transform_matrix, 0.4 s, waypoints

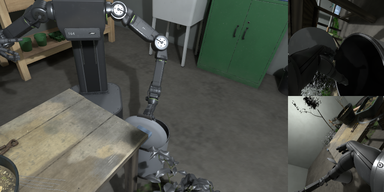R 400 -249 881, -5 99 -9, 96 2 -29, 81, tips 13 -10 103, 18 89 104, 3 90 105, -11 90 102, -24 88 86. L 462 363 394, 47 18 -86, -61 77 -17, 81, tips 13 8 104, 17 -87 105, 3 -88 105, -10 -88 103, -24 -84 88. Camera 1313 146 1292, -77 15 -62, 16 99 5
right matrix: 0.282 0.958 -0.053 0.400 0.106 0.024 0.994 -0.249 0.953 -0.286 -0.094 0.881; gripper: 0.081; thumb: 0.013 -0.010 0.103; index: 0.018 0.089 0.104; middle: 0.003 0.090 0.105; ring: -0.011 0.090 0.102; little: -0.024 0.088 0.086
left matrix: -0.636 -0.609 0.474 0.462 -0.607 0.774 0.179 0.363 -0.476 -0.174 -0.862 0.394; gripper: 0.081; thumb: 0.013 0.008 0.104; index: 0.017 -0.087 0.105; middle: 0.003 -0.088 0.105; ring: -0.010 -0.088 0.103; little: -0.024 -0.084 0.088

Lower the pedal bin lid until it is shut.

right matrix: 0.281 0.958 -0.053 0.400 0.106 0.024 0.994 -0.249 0.954 -0.285 -0.094 0.881
left matrix: -0.577 -0.643 0.504 0.459 -0.586 0.756 0.293 0.345 -0.569 -0.127 -0.812 0.436; gripper: 0.054; thumb: 0.013 -0.004 0.105; index: 0.017 -0.072 0.106; middle: 0.003 -0.074 0.105; ring: -0.010 -0.075 0.102; little: -0.024 -0.074 0.092
